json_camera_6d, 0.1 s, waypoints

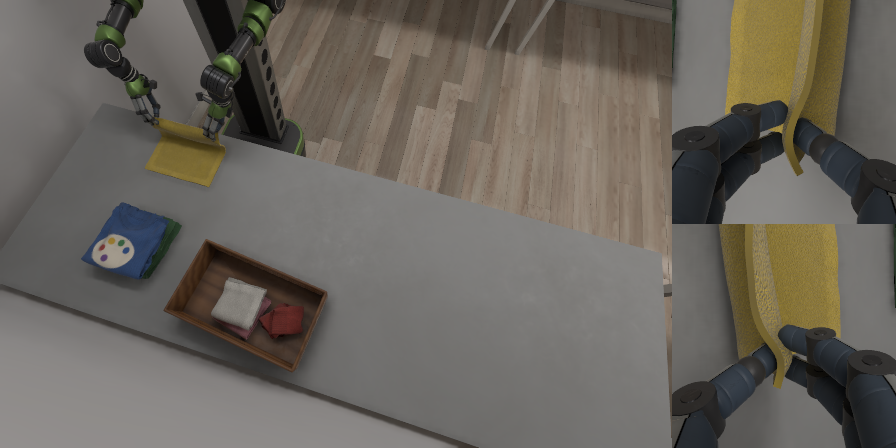R -667 -382 1147, 18 83 53, -23 56 -80, 0, tips 0 -8 147, 12 5 147, -12 5 148. L -447 -320 1127, -48 65 59, 23 -56 80, 0, tips 0 12 147, 12 -6 147, -12 -5 148. Base. Camera 1835, 1 -34 -94
{"right": {"position": [-0.667, -0.382, 1.147], "rotation": [0.957, -0.021, -0.288, -0.227, 0.559, -0.798], "gripper": 0.000, "thumb": [0.000, -0.008, 0.147], "index": [0.012, 0.005, 0.147], "middle": [-0.012, 0.005, 0.148]}, "left": {"position": [-0.447, -0.320, 1.127], "rotation": [-0.848, -0.516, -0.120, 0.227, -0.558, 0.798], "gripper": 0.000, "thumb": [0.000, 0.012, 0.147], "index": [0.012, -0.006, 0.147], "middle": [-0.012, -0.005, 0.148]}, "base": [0.000, 0.000, 0.000]}

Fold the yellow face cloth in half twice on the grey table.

{"right": {"position": [-0.670, -0.372, 1.144], "rotation": [0.954, -0.014, -0.298, -0.233, 0.589, -0.774], "gripper": 0.001, "thumb": [0.000, 0.005, 0.141], "index": [0.012, -0.003, 0.144], "middle": [-0.012, -0.005, 0.144]}, "left": {"position": [-0.450, -0.310, 1.123], "rotation": [-0.851, -0.508, -0.130, 0.233, -0.588, 0.774], "gripper": 0.000, "thumb": [0.000, -0.008, 0.137], "index": [0.012, 0.009, 0.141], "middle": [-0.012, 0.011, 0.140]}, "base": [0.000, 0.000, 0.000]}
